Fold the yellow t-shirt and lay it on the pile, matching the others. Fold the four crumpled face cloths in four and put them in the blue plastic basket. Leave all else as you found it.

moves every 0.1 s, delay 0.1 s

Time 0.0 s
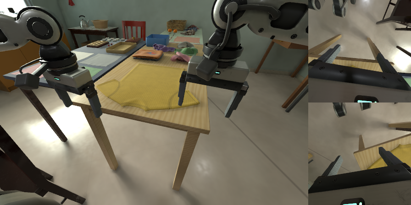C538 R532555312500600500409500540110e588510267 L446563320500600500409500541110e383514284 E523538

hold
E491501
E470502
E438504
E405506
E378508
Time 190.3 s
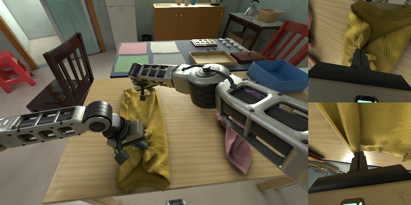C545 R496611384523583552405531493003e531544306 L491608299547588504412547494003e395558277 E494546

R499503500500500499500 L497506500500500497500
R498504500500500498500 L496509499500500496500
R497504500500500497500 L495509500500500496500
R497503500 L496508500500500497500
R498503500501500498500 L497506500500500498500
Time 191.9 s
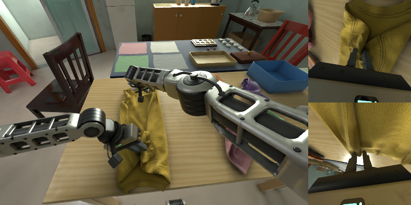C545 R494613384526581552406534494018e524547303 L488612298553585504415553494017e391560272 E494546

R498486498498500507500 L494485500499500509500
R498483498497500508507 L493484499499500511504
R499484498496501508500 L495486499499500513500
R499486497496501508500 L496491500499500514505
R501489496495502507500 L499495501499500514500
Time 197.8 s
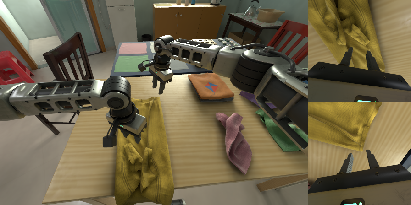C545 R504598366490599504447491584040e558537310 L479601306504600502414502551041e406544290 E494546

R500501495496514504500 L490498530502517499500
R500501495496513504504 L491498530502518498500
R500501496496512503500 L491498529502518498500
R499501496497511502500 L490499530502518499500
R500501496497510502500 L490499531502518499500
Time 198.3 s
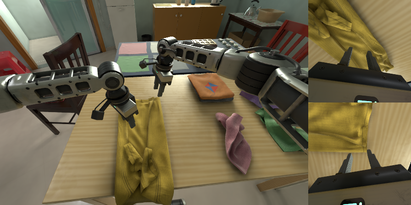C545 R504599363485599500470495595044e561539310 L474600322507600503435503576043e405541290 E494546

R500501496497510503500 L491498530501518499500
R500500497498509502500 L491498530501518499500
R500500497498508502500 L491499531502518498500
R500501497498507501500 L490499531502517498500
R501501498498505501500 L491499530502516499503
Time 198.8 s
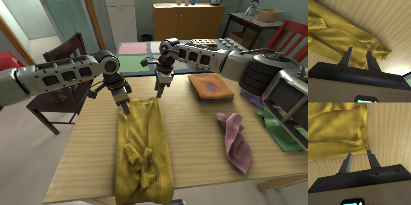C545 R504599361480598499488499599044e564540309 L469599339511599502464502593043e408541292 E494546

L492499527502515499500
R500500500 L493500524502513499500e511496506
L494500520501510499500
L495499516501508500500
L498500508501505500500
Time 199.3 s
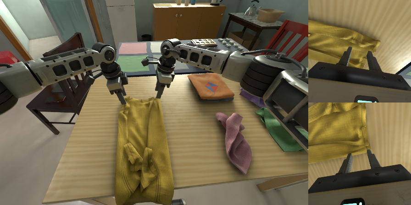C545 R504599361479598498493500600044e565540309 L465599353514599501488501599046e414540295 E494546

L499500502
hold
hold
R500506501 L499506504
R500512502 L497512509
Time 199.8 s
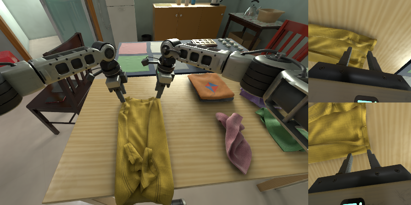C545 R504599361479598498492500600044e565540309 L464599355514599501493500600046e415540296 E494546

R499518504 L496517511
R499519505 L495519512
R499519504 L496519511
R500518503 L497518508
R500515501 L498515505
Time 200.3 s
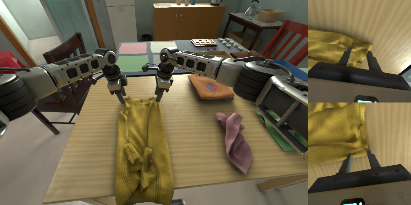C545 R504608362479598498492501600044e561544309 L462607361514599501493500600046e421544297 E494546

R500513500 L499513502
R500511500 L500512501
R500510500 L500511500
R500508500 L500508500
R500506500 L499506500
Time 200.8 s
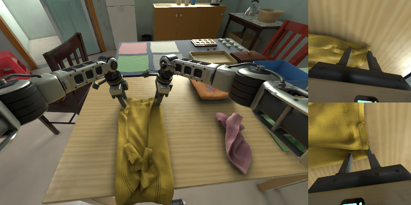C545 R504615363479598498492500600044e559548308 L462615362514599501493500600046e425547297 E494546

R500503500 L500503500
hold
hold
R500502500500500500493 L500501500500500500490
R500502500500500500490 L500502500500500500490
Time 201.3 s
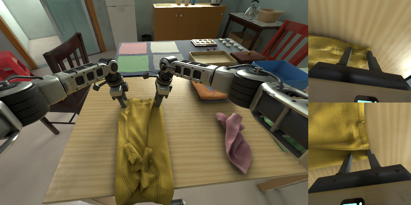C545 R504616363479598498492500600042e559548308 L462616362514599501493500600046e425548297 E494546

R500502500500500500493 L500502500500500500494
hold
hold
R501502500499501500493 L500502500500500500493
hold
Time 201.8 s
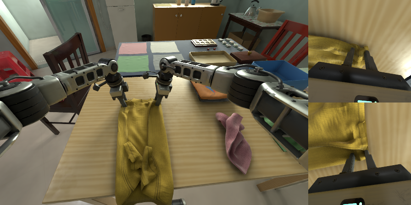C545 R503616363479598499492500600024e559548308 L462616362514599501493500600024e425548297 E494546

R500502500500500500500
R500502500500500500493 L500502500499500500493
hold
L500502501500500500500
hold
